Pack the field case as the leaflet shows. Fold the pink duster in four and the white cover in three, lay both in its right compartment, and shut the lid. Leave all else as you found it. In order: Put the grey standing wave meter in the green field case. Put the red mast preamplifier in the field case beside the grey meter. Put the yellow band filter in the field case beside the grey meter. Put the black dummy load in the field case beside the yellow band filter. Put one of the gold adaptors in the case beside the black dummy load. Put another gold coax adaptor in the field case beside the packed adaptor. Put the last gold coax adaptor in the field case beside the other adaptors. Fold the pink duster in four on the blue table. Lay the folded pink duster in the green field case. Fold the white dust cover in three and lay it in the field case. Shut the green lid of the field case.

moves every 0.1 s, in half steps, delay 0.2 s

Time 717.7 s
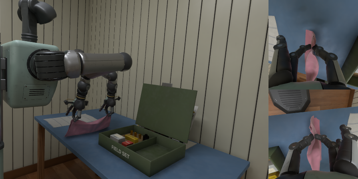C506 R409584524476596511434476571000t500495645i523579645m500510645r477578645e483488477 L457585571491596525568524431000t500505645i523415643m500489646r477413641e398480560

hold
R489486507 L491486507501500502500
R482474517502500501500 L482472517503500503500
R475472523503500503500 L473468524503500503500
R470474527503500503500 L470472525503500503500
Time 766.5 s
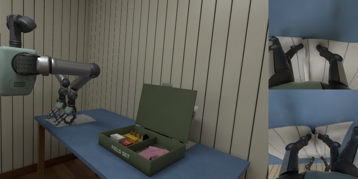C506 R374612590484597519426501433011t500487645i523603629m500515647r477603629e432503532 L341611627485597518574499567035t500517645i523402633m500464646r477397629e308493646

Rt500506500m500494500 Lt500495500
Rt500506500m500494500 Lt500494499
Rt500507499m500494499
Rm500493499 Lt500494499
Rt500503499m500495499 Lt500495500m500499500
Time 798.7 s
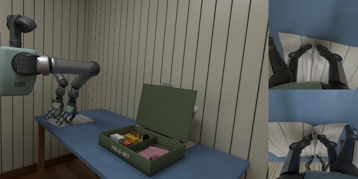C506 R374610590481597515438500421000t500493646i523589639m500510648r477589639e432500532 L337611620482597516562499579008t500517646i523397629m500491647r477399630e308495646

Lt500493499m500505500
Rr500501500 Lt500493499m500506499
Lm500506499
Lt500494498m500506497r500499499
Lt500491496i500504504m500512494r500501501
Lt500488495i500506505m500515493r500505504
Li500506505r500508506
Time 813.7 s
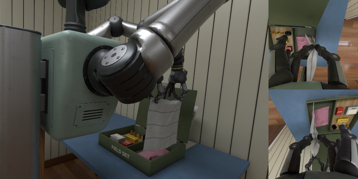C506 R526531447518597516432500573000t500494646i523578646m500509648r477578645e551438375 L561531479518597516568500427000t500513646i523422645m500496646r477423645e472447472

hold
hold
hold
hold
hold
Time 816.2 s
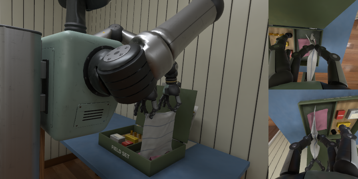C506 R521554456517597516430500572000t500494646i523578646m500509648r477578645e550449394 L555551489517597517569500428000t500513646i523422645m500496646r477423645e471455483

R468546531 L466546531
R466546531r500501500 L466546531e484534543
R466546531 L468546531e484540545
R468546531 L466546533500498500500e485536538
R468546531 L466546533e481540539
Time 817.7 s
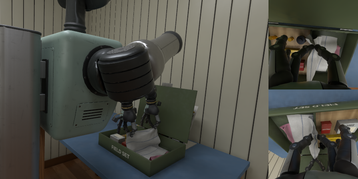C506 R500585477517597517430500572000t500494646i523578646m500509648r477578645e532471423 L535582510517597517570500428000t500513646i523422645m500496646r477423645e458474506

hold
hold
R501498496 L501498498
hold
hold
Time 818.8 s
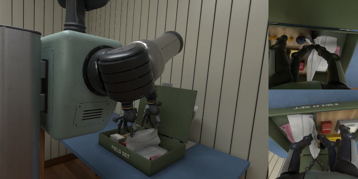C506 R502586475517597517431499572000t500494646i523578646m500509648r477578645e536472421 L536583508517597517569501428000t500513646i523422645m500496646r477423645e463475503

R529528466508506506500 L537536457506506506500
R526528469506504505500 L533534463506506505500
R523528472506504505500e532518482 L531534463506504505500
R523528472505506503500e530516482 L527534465505504503500
R523528474505506503500e530520482 L527534467505504503500
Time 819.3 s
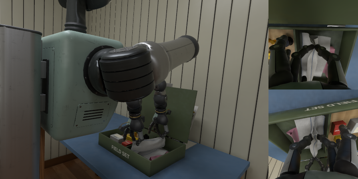C506 R510594467512597523435490576000t500494646i523578646m500509648r477578645e548476415 L547593497512597523564509424000t500513646i523422645m500496646r477423645e478483492

R523530474503504503500e531522480 L526534469505504503500
R520528477503502503500e528520481 L525532472505504503500e533540465
R517524480505502503500 L520526475504504501500e525544473
R509512489 L510514484e513532488
hold
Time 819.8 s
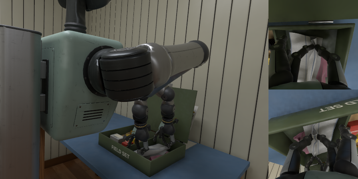C506 R517602460510596526438486577000t500494646i523578646m500509648r477578645e555481411 L555602489510596526561515422000t500513646i523422645m500496646r477423645e487492483

L498498501500500500500
hold
hold
R503498495498500501500t500516491i500500499 L499498496r500499500
R503498491498500499500t500508494i500507496m500483491r500507497 L501498496498498499500t500490494i500493497m500513492r500493497
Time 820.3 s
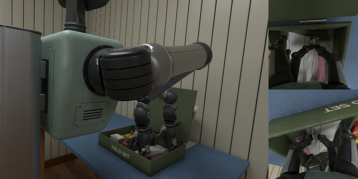C506 R517603459510596527439485578000t500494646i523578646m500509648r477578645e556482410 L556604488510596527561515422000t500513646i523422645m500496646r477423645e487494483

R505498488497498497500t500492498i500514492m500501497r500516491 L503496495495496497500t500503498i500483490m500494498r500485491
R507496488494496495500t500482499i500519489m500513499r500515491 L503496495494496495500t500512499i500482489m500481500r500478485
R507496488492494494500t500480500i500517489m500516500r500513491 L500496494494496494500t500514500i500486491m500479501r500482487
R507494488494494494500i500512491r500512491 L500494494494496494500i500488491r500488491
R505490490494496494500t500493500i500507494m500506500 L499488498494496494500t500506500m500493500r500495496
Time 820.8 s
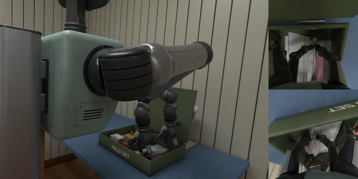C506 R519602457512596524437489577012t500485644i523593637m500515646r477592637e555480410 L557603487512596524563511423013t500518644i523406636m500487646r477405635e486494484

R502482493492498494500r500506495 L498480499494496494500t500502500
R496470501492500494500i500503497 L494470502492498494500
R491460505494500495500 L492460507494500495500
R492454507496500495500e482466501 L490454509495502497500
R492450507497500497500i500503497e481462500 L492448507495502497500
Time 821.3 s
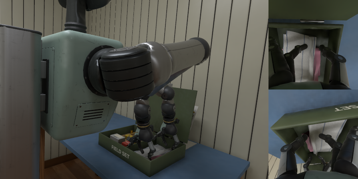C506 R520598456516597518435497576032t500474645i523601631m500524646r477602629e552475411 L557599487517597518566503425032t500526645i523399630m500476646r477398629e481490490

R494440506 L494438506
R494432506 L494432506
R495440504 L495440504
R494454502 L494454502
R496474501 L496474501
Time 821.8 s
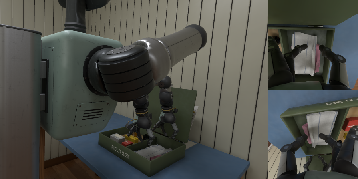C506 R519582458518597516434500575032t500474645i523600631m500524646r477603629e549464408 L555583489518597516565500424032t500526645i523398630m500476646r477398629e476480494

hold
hold
L499498498
R499494498t500497500m500502500 L496498499500498500500t500503500m500497500
R498476499t500496500m500504500 L483494512500494500500t500506500m500494500
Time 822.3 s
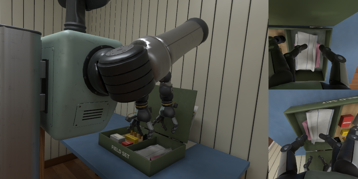C506 R518578458518597516434500576032t500474645i523600631m500524646r477603629e549462407 L554579490518597516565500424032t500526645i523398630m500476646r477398629e475478494

R498456499e495470483 L465492530498488501500t500509500m500491500
R498442499 L446488550496480501500t500511500m500490500
R498436499 L431486563495474504500t500508500
R498436501 L422486572493470504500
R501436504 L419486577493468504500
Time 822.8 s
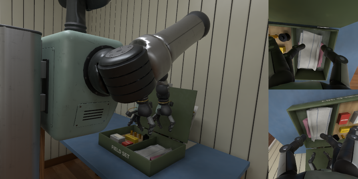C506 R518568459518597516434500575039t500471645i523600631m500528646r477603629e548455402 L546577498516597516573499432051t500535645i523398630m500466646r477398629e466476501

R505438509 L417484578494468506500
R509436514499502502500e491472478 L417484578494468506500
R514432525500510515500 L417484576494468506500
R519428534502520527500 L418484575495470504500e442492522
R530426549502526535500 L421484577494470502500
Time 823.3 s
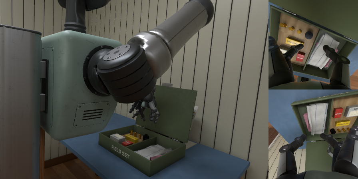C506 R520551461517597515435499576040t500471645i523600631m500528646r477603629e548447394 L524574519507599513590499457056t500538645i523398630m500464646r477398629e447476512

R538426562502528539500 L421484577492468502500
R541424567502530541500 L417484578492468502500
R540424569502530541500 L415484578492468502500
R539430567502528539500 L417484576492468502500
R540432569503530539500e491518532 L418484575492470500500
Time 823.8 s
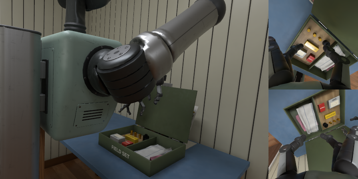C506 R528531478486598516461480590040t500471645i523600631m500528646r477603629e554451391 L501570540502600507599499485056t500538645i523398630m500464646r477398629e429475517

R543438573504530541500 L423484570494472500500
R546444576505532543500 L431486561496474501500
R544458574505536538500 L447490546496480501500
R543468573507540536500 L464492532496486501500
R541476571508542533500 L481494514499492502500
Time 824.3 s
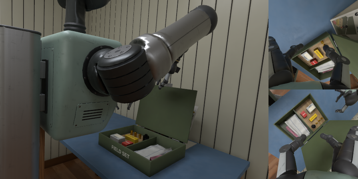C506 R539514499457586526498470595040t500471645i523600631m500528646r477603629e550458403 L481566559501600501599499512056t500538645i523398630m500464646r477398629e419477518

R543482571510542533500 L494496502
R541486571509540531500
R541492571507540531500e473556550
R534494571509540529500e470556547
R534494563508538527500e469554543
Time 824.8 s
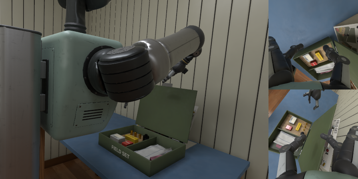C506 R550509520447569550543471586040t500471645i523600631m500528646r477603629e545471415 L478566562500600500599500517056t500538645i523398630m500464646r477398629e419477518

R528494550507530523500e482544529
R519494534505522517500e494532514
R509496516505512509500e500520506
hold
hold
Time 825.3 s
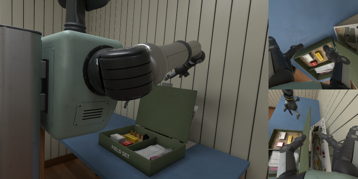C506 R558508536450556566569480569040t500471645i523600631m500528646r477603629e541480421 L477566563500600500599500517056t500538645i523398630m500464646r477398629e419477518

hold
hold
hold
hold
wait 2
L501496496
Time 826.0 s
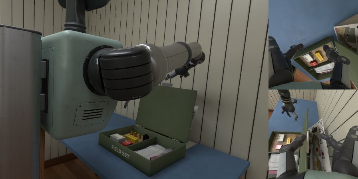C506 R558508536450555567570479568040t500471645i523600631m500528646r477603629e541480421 L478566562500600500599500517056t500538645i523398630m500464646r477398629e419477518

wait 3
R492516488t500502500i500502498m500498500e519502488
R486530483t500505500m500495500
R490532482
R491528484t500504500m500496500
R491528486t500504500i500503497m500496500 L499498496
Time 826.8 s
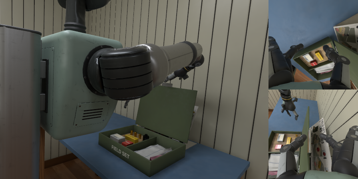C506 R556513535450555567570479568033t500474645i523599632m500524646r477603629e547480417 L478565562500600500599500517056t500538645i523398630m500464646r477398629e420477518

R488522487t500504500m500496500
R483514480502500499500t500507498i500502498m500489497r500498502
R475504472503500497500t500500501i500503497m500499500r500500501
R475494466505500496500t500502499m500497499
R470494465503500497500t500511496i500502499m500482493r500496503
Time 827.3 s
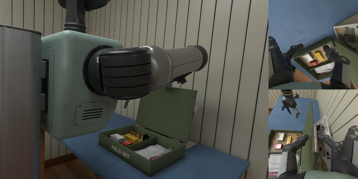C506 R553518532451554568570477568020t500480644i523598633m500518646r477602629e557485410 L477566563500600500599500517056t500538645i523398630m500464646r477398629e419477518

R465496462505500494500t500521491i500498501m500469484r500494505
R456496459506498494500t500517493i500495504m500474487r500493506
R448498447508498493500t500493503i500504496m500513505r500507493
R439502437510498491500t500490504i500506495m500515506r500509492
R436508434510500491500t500489504m500517506r500506495e534536441
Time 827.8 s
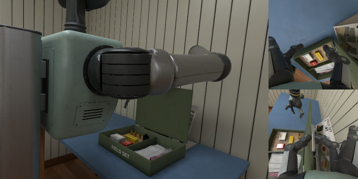C506 R543517521454553571568470567005t500486642i523597634m500509643r477595636e570493395 L478566562500600500599500517056t500538645i523398630m500464646r477398629e419477518

R432512435510500491500t500495502m500511503r500503497e529528445
R434516436510498491500t500499500
R434522436510498491500t500501500m500501500
R439530437510498491500m500497499
R440534439510498491500t500501500m500494499
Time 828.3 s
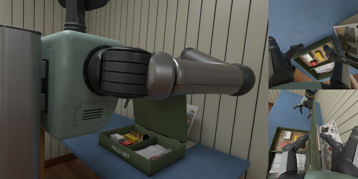C506 R526521505459550576565457563031t500478645i523603629m500527649r477602629e578502380 L477566562500600500599500517056t500538645i523398630m500464646r477398629e420477518

R443538442510498491500m500493499e508534466
R443544442510498491500m500495499e508532466
R445550444510498491500m500497499
R449552449510500491500
R451558450510500491500
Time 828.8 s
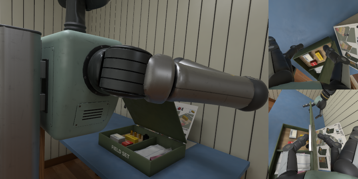C506 R510532489463546581560446559024t500478645i523603629m500520647r477603629e580511371 L477566562500600500599500517056t500538645i523398630m500464646r477398629e420477518

R454560451510498491500
R459564456510498491500t500501499
R461570460512500490500t500502499e488570466
R465572462512500490500e482572462
R468578464510500491500e474580456
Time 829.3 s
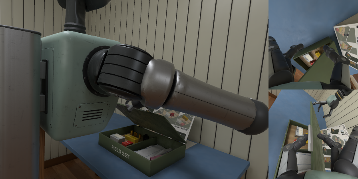C506 R498549477467542585554435553023t500478645i523603629m500519647r477603629e578527364 L478566562500600500599500517056t500538645i523398630m500464646r477398629e420477518

R472578469510500491500e468582456
R475580472512500490500e464580450
R480574477512500490500
R486564481510500493500
R490550486506498494500t500503500
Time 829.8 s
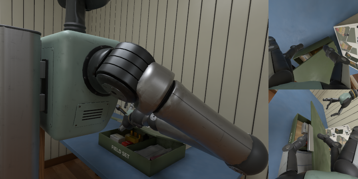C506 R491570470470537588548426547023t500479645i523603629m500519647r477603629e569548352 L478566562500600500599500517056t500538645i523398630m500464646r477398629e420477518

R493534492505500496500
R496524493505500496500t500503499
R496526493503500497500
R496524495503500497500
R496524495503500497500
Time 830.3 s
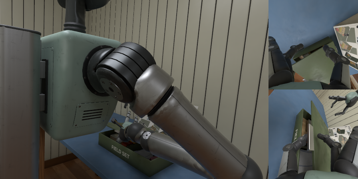C506 R489581468471534589545422544022t500479645i523603629m500519647r477603629e564556346 L478566562500600500599500517056t500538645i523398630m500464646r477398629e420477518

R498524492503500497500
R498524494503500497500
R498520494503500497500
R496518495e498504501
R499512496502500499500
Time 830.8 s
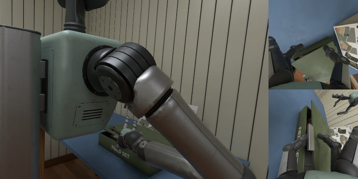C506 R488588467472532590542420542022t500480645i523603629m500519647r477603629e561559344 L478566562500600500599500517056t500538645i523398630m500464646r477398629e420477518

R499510496502500499500
R499510496502500499500
R499510496
R499508496502500499500
R499508496t500501500
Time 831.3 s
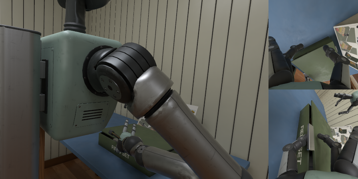C506 R488591467472531591542419541022t500480645i523603629m500519647r477603629e560560344 L478566562500600500599500517056t500538645i523398630m500464646r477398629e420477518

R499510496501500498500
R499508498
R499508498502500499500
R499508496502500499500
R499508496
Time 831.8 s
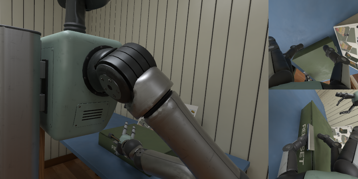C506 R488594467472530591541418540023t500479645i523603629m500519647r477603629e558562344 L478566562500600500599500517056t500538645i523398630m500464646r477398629e420477518

R499510496501500498500
R499510498t500500499
R499508498t500499500
hold
hold
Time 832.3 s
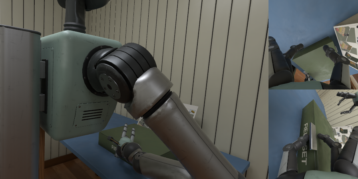C506 R487597467473530591540417539022t500480644i523603629m500519647r477603629e557563343 L478566562500600500599500517056t500538645i523398630m500464646r477398629e420477518

hold
R494498481t500496500m500503499
R487496464t500493500m500507499
R486492454t500490500m500510500
R491488450t500488500m500511500e507488469
R503476447t500488500m500511500
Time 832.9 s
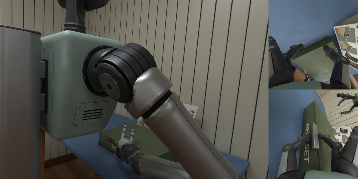C506 R486596462473530591540417539031t500475645i523603629m500524646r477603629e557563338 L478566562500600500599500517056t500538645i523398630m500464646r477398629e420477518

R515464447t500491500m500508500
R523456445t500494500
R523456447
R520464456
R515472468
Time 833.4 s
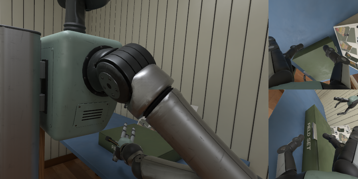C506 R489588448473530591540417539056t500463645i523603629m500536646r477603629e561554325 L478566562500600500599500517056t500538645i523398630m500464646r477398629e420477518

R507484483
hold
hold
hold
hold
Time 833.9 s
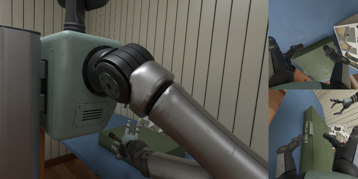C506 R492583442473530591540417539057t500462645i523603629m500536646r477603629e563549320 L478566562500600500599500517056t500538645i523398630m500464646r477398629e420477518

hold
hold
hold
hold
hold
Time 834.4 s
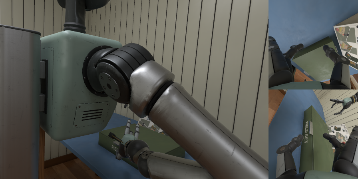C506 R492583443473530591540417539057t500462645i523603629m500536646r477603629e562549320 L478566562500600500599500517056t500538645i523398630m500464646r477398629e420477518

hold
hold
hold
hold
hold
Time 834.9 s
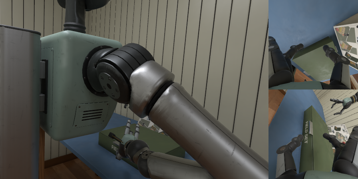C506 R492583443473530591540417539057t500462645i523603629m500536646r477603629e562549320 L478566562500600500599500517056t500538645i523398630m500464646r477398629e420477518

done
